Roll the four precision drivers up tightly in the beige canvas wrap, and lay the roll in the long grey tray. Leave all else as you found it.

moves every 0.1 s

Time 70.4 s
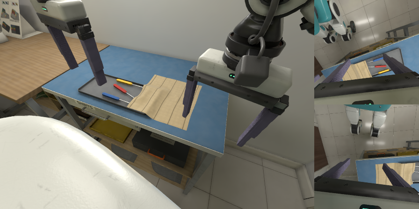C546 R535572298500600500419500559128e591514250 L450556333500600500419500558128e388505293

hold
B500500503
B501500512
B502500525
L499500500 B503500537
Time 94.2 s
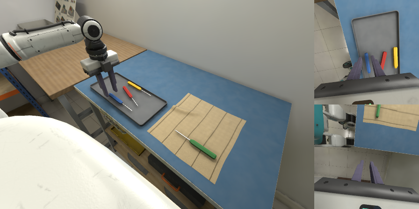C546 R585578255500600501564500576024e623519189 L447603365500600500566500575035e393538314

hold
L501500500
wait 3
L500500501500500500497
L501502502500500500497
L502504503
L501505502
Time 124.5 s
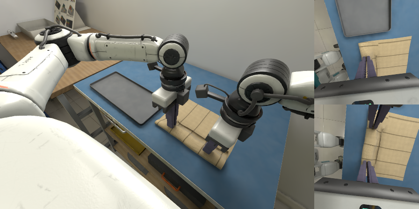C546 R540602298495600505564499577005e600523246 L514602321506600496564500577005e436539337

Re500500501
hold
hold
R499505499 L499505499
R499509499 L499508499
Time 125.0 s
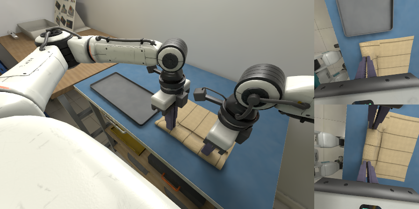C546 R540604298495600505564500577005e600524246 L513604320505600495564500577005e436540337

R505507506 L505506506
R512504513500500500497 L512503514
R516504518 L516503519
R518504520 L517503520
R517503519500500500509 L516503519
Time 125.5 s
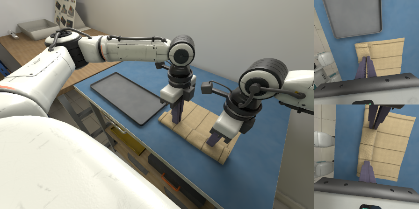C546 R547605306494600505564500577000e600526247 L520605329505600495564500577005e441541338

R515502516 L515502516
R510497510 L509497510
R503491502500500500500 L502491502
R492489491 L492489490
R484493482 L484493481
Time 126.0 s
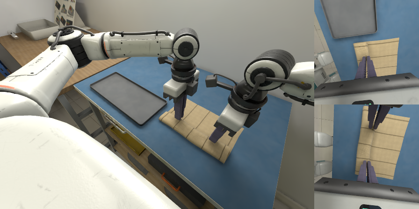C546 R547602306494600505564500577004e599526247 L520601329505600495564500577005e443540338

R484500482 L484501482
R488506486 L489506486
R494506492e499497500 L494505493
Re499497500 L498502498
hold
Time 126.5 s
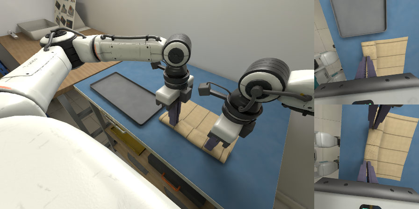C546 R543603301495600505564500577004e600524246 L516603324506600496564500577005e438541338

hold
R499504499 L499505499e498497500
R500508500 L500509500e498500500
R507507508 L507506508
R515503517 L515503517
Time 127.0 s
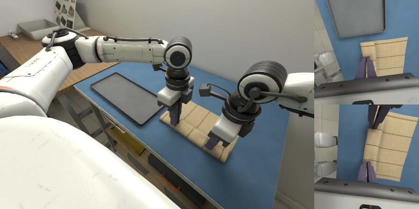C546 R545605304494600505564500577004e600525247 L518605327506600496564500577005e439541338

R519503522 L520503523
R521504524 L521503524
R521504523 L520503523
R519503520 L518502521
R512497512 L511496513
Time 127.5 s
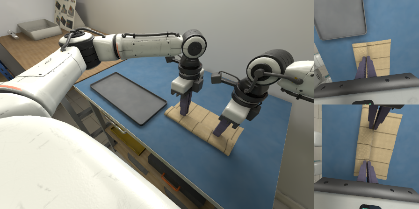C546 R555604315494600505564500577004e598528249 L528604338505600495564501577005e449541339

R503491502 L502491503
R492489491 L492490490
R484493482 L484494481
R484501481 L484500482e484496500
R488506486 L488506486e488498499
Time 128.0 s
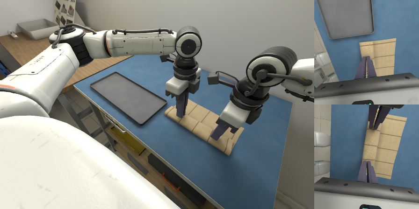C546 R549601309495600505564499577004e599525247 L523601332506600496564499577005e445539339

R494505493 L494505492e494501500
R498502498e500497500 Le499501500
hold
hold
hold
